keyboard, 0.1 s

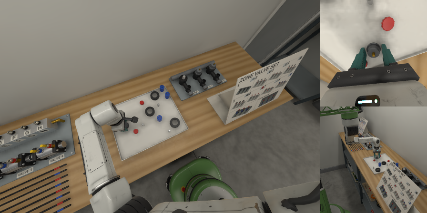R -202 604 129, 0 100 0, 14 0 -99, 46. Base. Head -28 68. Camera 629, 0 93 37, 100 0 0

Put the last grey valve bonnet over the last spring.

> x39
